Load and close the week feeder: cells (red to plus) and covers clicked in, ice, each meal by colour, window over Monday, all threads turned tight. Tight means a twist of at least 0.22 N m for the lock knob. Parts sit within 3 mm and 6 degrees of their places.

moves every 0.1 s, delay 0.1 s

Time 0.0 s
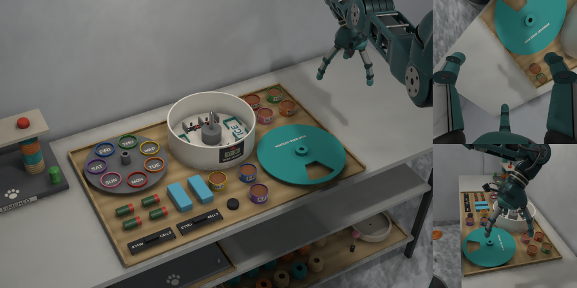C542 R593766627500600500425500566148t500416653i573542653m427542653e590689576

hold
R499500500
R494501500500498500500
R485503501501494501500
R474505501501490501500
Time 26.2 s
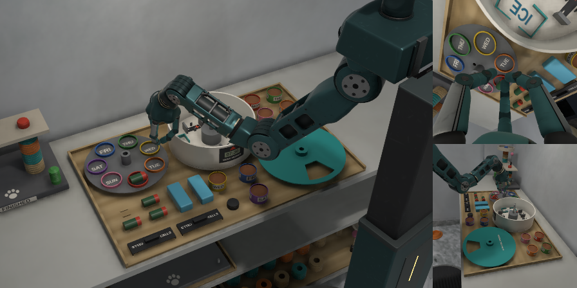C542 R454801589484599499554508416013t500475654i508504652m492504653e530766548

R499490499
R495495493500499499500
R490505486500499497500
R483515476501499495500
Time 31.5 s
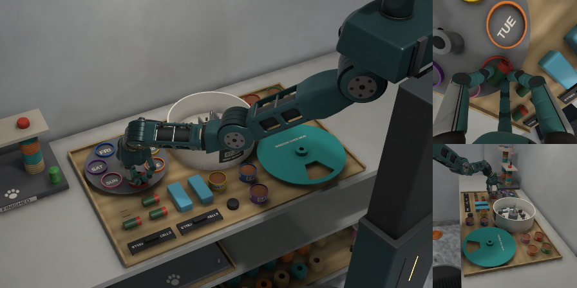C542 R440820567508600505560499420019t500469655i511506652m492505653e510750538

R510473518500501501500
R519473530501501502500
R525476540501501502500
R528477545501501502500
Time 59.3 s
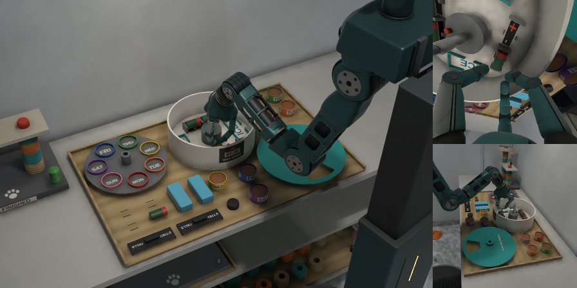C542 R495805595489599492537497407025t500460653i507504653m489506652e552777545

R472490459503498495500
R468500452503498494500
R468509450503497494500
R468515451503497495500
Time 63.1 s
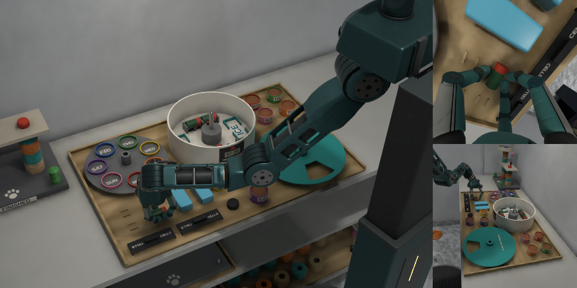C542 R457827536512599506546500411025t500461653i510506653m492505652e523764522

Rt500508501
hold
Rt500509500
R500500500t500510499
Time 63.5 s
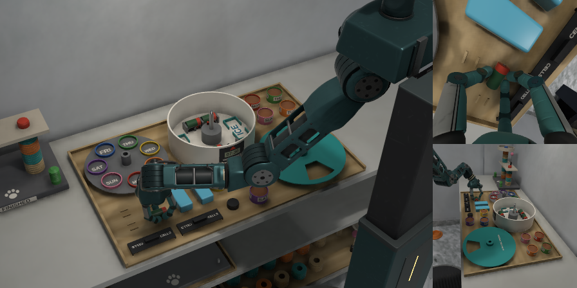C542 R457827536512599507546500411022t500466654i510506653m491505653e523764522

R500500500t500511499
Ri500500499
Rt500510498
hold
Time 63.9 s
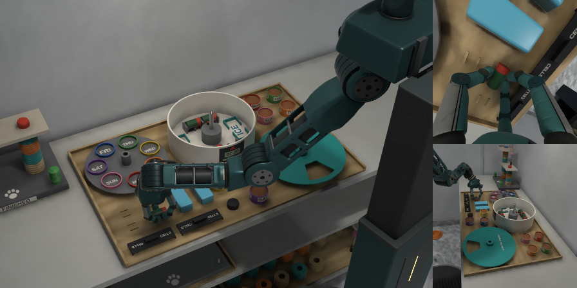C542 R456827537512599507547500411021t500468655i511506652m491505653e523764522

Ri499499499m502499499
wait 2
R500493499
R501485501
R506481509
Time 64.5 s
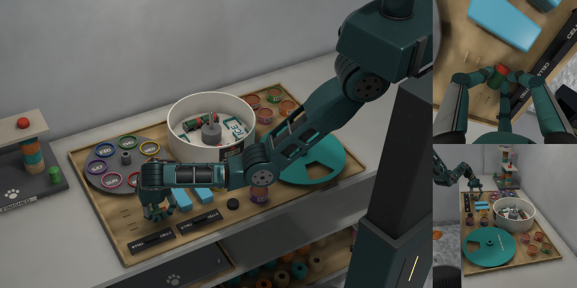C542 R457824537512599506547500412021t500468655i511506652m490506653e524765522

R514480518
R522478530499500499500
R529476539498500499500
R532475543498500499500
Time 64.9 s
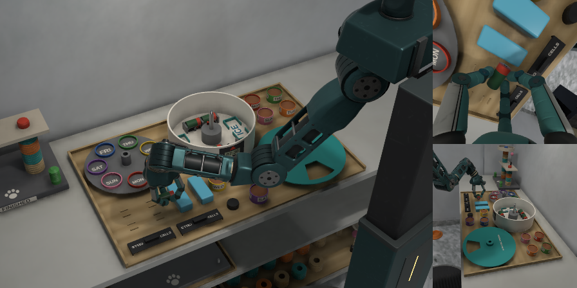C542 R465815548513599505547498412021t500468655i511506652m490506653e531770527

R533474544499500499500
R533474544499500498500
R533475544498500498500
R533476545
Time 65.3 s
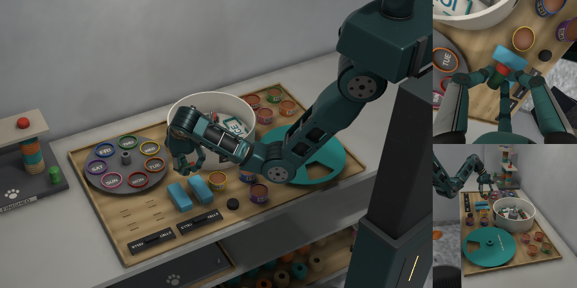C542 R480804567514599502547495412021t500468655i511506652m490506653e538773536

R533478544499500499500
R530486541499500499500
R528495539499500498500
R529510539499500498500
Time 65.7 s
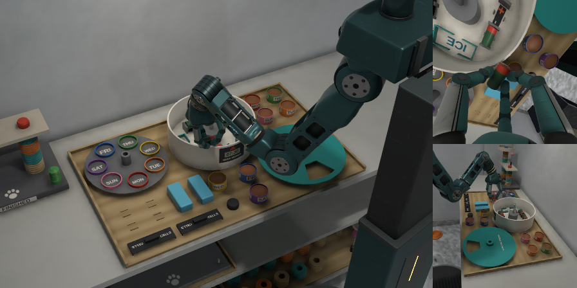C542 R492797583515599500547493412021t500468655i511506652m490506653e542774542

R529522539499500499500
R528529538499500499500
R525530534499500500500
R518523524499500500500
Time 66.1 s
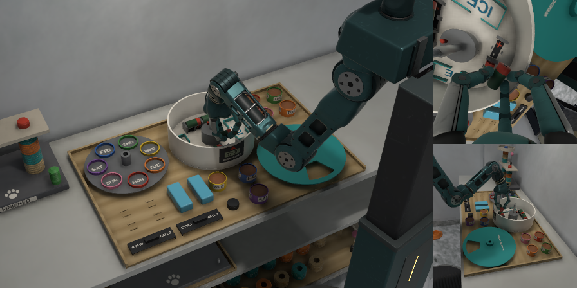C542 R505807600517599498546490412021t500468655i511506652m490506653e549776547

R511515514
R505507506
R501504501
R499502500
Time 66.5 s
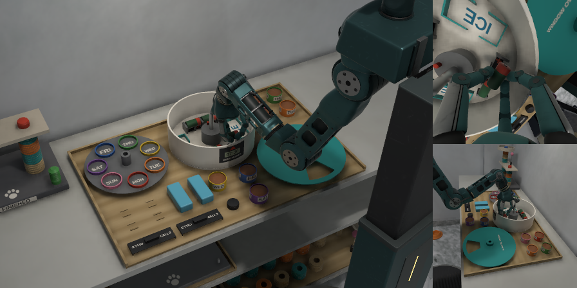C542 R509813605517598497546489412021t500468655i511506652m490506653e553776549

R500501500
hold
R500500500
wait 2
R499504499503497498500
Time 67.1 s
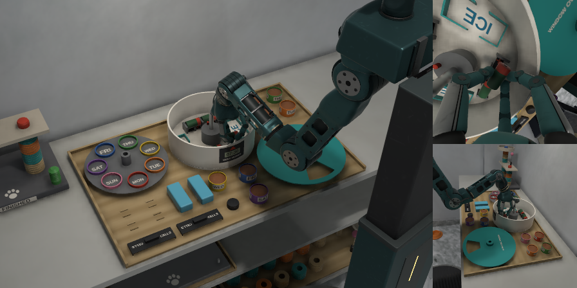C542 R509814606517599497546490412021t500468655i511506652m490506653e553776548

R498508499505495496500
R499510499504496497500
R500511500
R501512500499500501500
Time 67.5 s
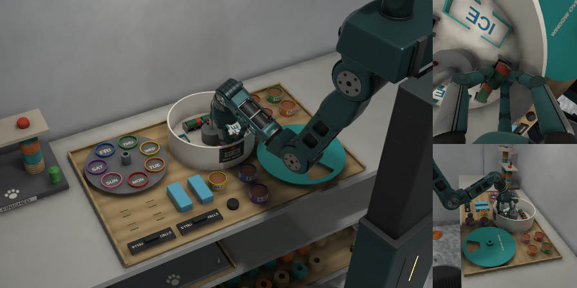C542 R509817605521598503550492414021t500468655i511506652m490506653e553777546

R501511501499500503500
R501508501499500504500
R501505500498500503500
R500502500499500502500
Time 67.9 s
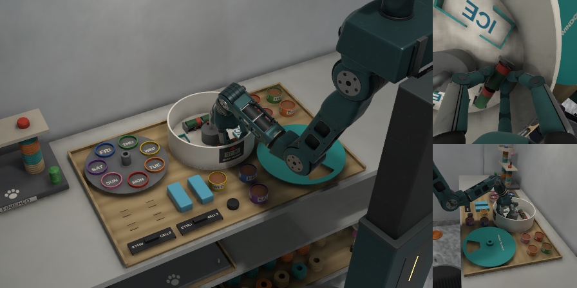C542 R509822606517599501551492414021t500468655i511506652m490506653e555778546

hold
R500500500
hold
Rt500491500i499500501m501499500
Rt500492499m502499499
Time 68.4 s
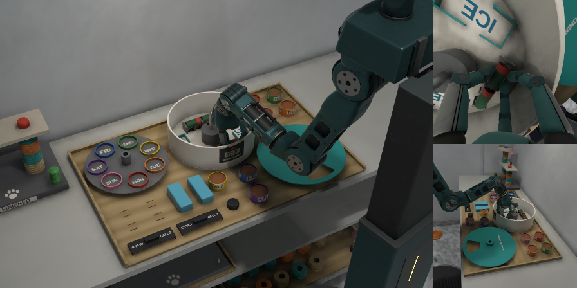C542 R509822606516599501551493414021t500468655i511506652m490506653e556778546

Rt500493498i498499501m503498499
Rt500491499i499500500m503498498
Rt500495500
hold
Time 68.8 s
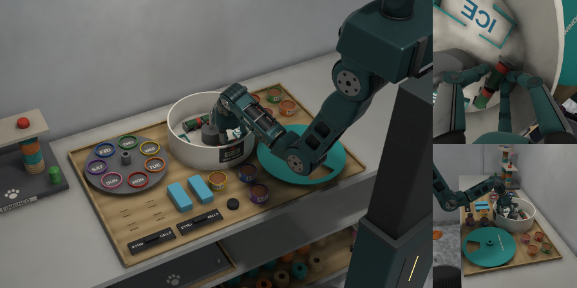C542 R509822605516599501551493414027t500456654i510506653m492504652e556778546

Rm500500499
Rt500501501m499501500
Rm498501501
Rm498501502
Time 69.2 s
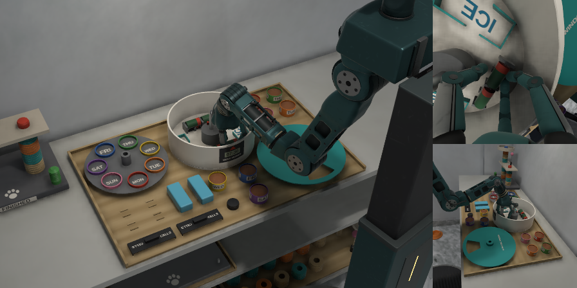C542 R509822606516599501551493414027t500456654i510506653m492505652e556778546

Ri501500500m498501502
Ri501501499
Ri502501499m501500500
Rm501499499
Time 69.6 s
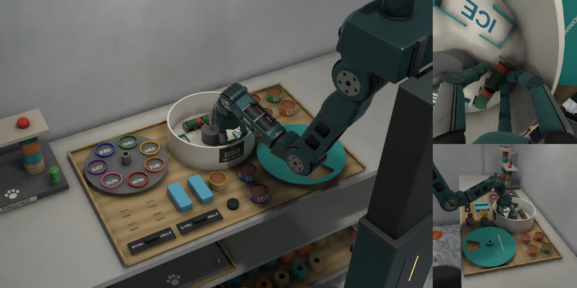C542 R509822606516599501551493414029t500457655i511506652m490506654e556778546

Ri500500501
R501499499i499500501m502499499
R501498498m502499498
R501495499500501500500m502499499
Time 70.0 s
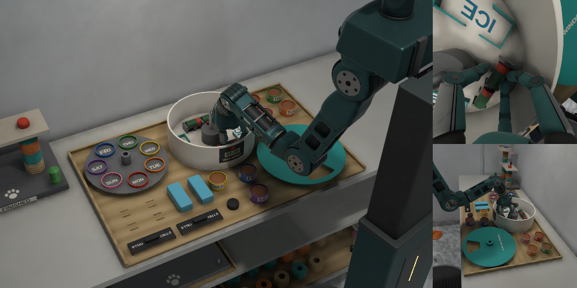C542 R509821605516599501551493414028t500457655i511506653m491505652e556778545

R500492500500502500500t500501499
R498487502501503503500t500503499m499500501
R497485504502503505500t500503499
R498487505502502506500t500503499
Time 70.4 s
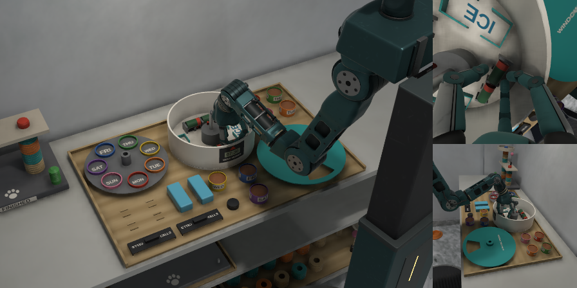C542 R509817606513599502548495413026t500459654i511506653m492505652e555778546

R498491504501501506500t500502499
R499496503501501504500
hold
R500500500
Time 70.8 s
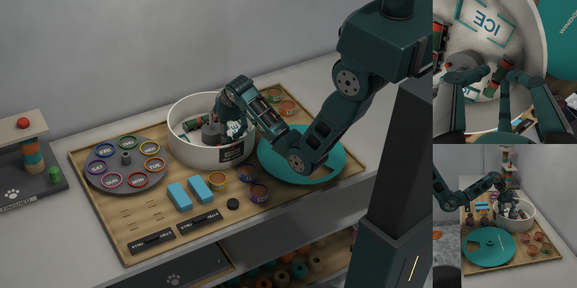C542 R508814607506600503547500412025t500461653i511506653m491505653e557778546

hold
Rt500503500m499501500
Rt500509500
R500501500t500513500
R500502500t500513500
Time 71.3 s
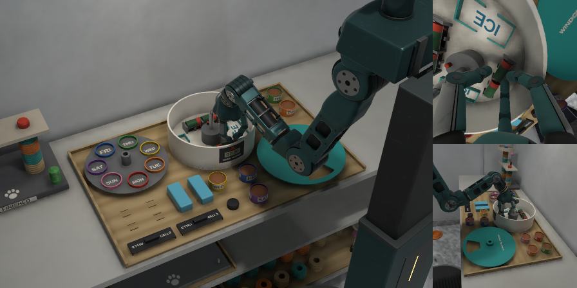C542 R508814607506600503547500412022t500467653i511506653m490506653e557778546

R500502500t500514500
R500502500t500514500
R500502500t500504498i495497497m504498497
Rt500512493i482490489m517490489
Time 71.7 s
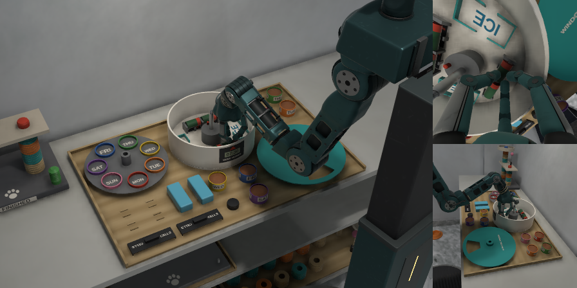C542 R508815607506600503547500412009t500485653i510506652m491505652e557778545

R500501500t500503500i499499500m501500500
R500502500t500511497i490494494m510494494
R500502500t500518491i477487482m522487482
R500502500t500498502i504502502m496502502
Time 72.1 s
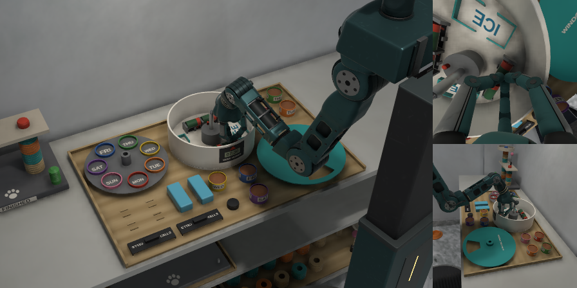C542 R508816607506600503547500412000t500492650i506503650m494503650e557778545

R500502500i505503502m495503502
R500504500t500496502i505503502m495503502
R500507500
R500508500
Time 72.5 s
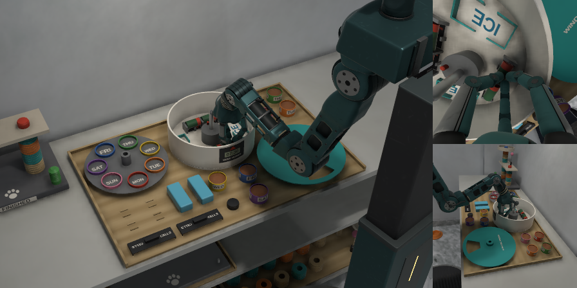C542 R508817607506600503547500412007t500488652i510506652m490506652e557778545

R500508500
R500508500
R500510500i499500500m501500500
R500510501m501500501
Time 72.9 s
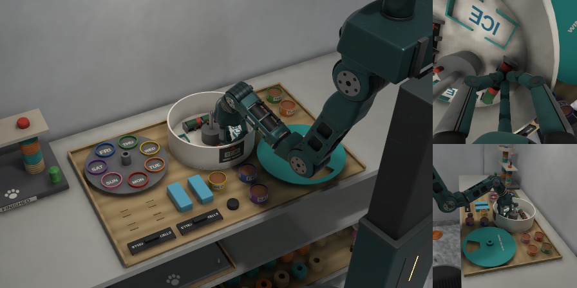C542 R508820607506600503547500412008t500488652i511506652m489506652e558779544

R500509501
R500509502
Ri499499500
hold
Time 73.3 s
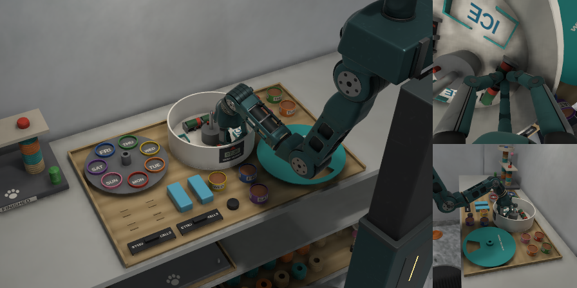C542 R508821607505600504547501412007t500488652i511506653m491505651e558779544

Rt500501500m498501503
R500508502t500499500i500500499m497502503
R500501502i501500500m496502503
R500493502
R499489502m495503502
R498488499499500500500m499501500
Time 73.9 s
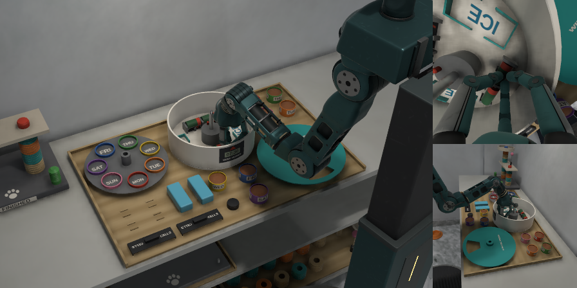C542 R508820607506600503547500412010t500487652i511506652m489507653e558779545

R491490494498500500500m501500499
R482494491496500501500
R476497489495500501500
R474499488494500502500
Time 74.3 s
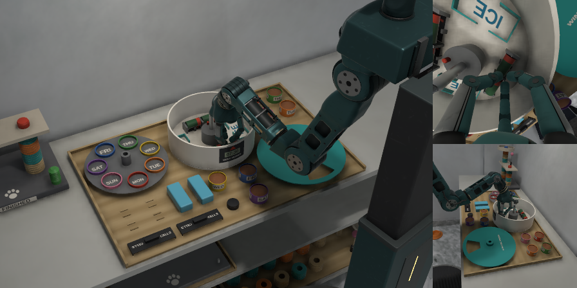C542 R504816605505600500547498412011t500487652i511506653m488507653e555777546

R481501491
R490504495498500501500
R496506498
R499507500
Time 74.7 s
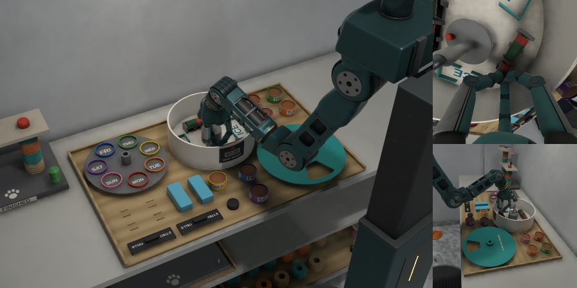C542 R495816601503600494547493412010t500487652i511506653m488507653e550776548

R500508500
R501509500
R501509500
R500511501
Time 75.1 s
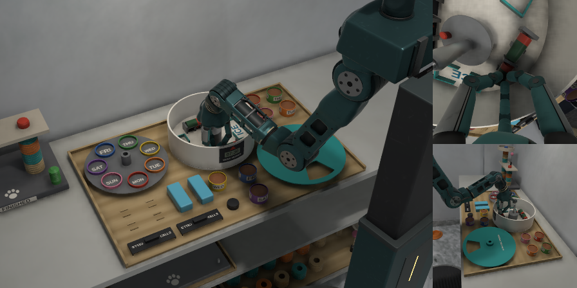C542 R495819601503600494547493412010t500487652i511506652m488507653e551776547

R499511502
R499511502i501500500
R499509502
Rm501499500
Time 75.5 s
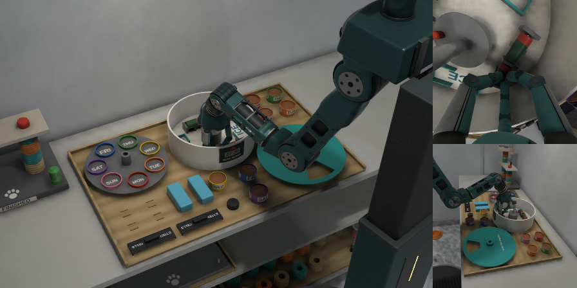C542 R495821600503600494547493412011t500487652i511507652m488507652e551776547

hold
Ri501500501
R499508502t500498501i502501501m499500500
R499501502
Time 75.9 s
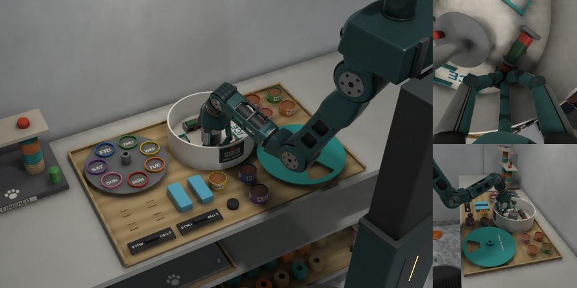C542 R495821600503600494547493412011t500487652i511507652m488507652e551776547

R499493502i503502502
R499485503t500498500
R498479504500501500500t500499500i501500500
R493472514501502500500t500500499i499500499
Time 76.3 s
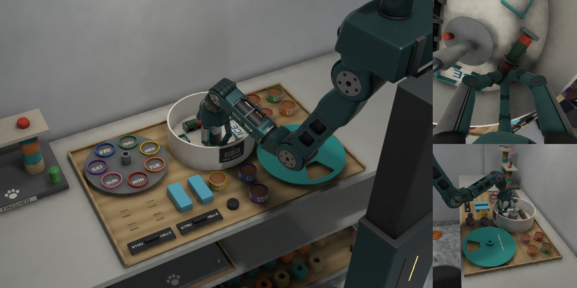C542 R495816602503600494546493412015t500484653i514508653m487507652e549775549

R486466526502502500500t500501500
R481463535502503501500
R479463539502504501500
R482471534501503501500
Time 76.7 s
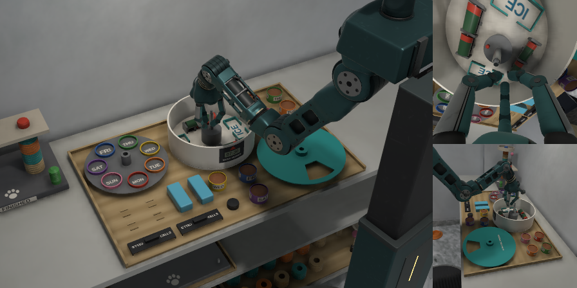C542 R487800616502600497542496410013t500485653i513508652m487507652e539766560

R486482526501502501500
R489503521502502501500
R489523520502502501500
R488538522502502501500
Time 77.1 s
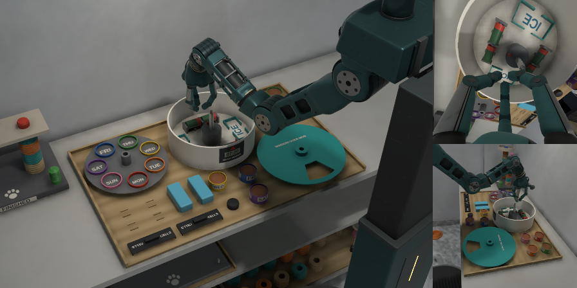C542 R482800626501600498540498408013t500485653i513508652m487507652e534759567

R487544524502502501500
R491538517
R495526508501501501500
R498516502
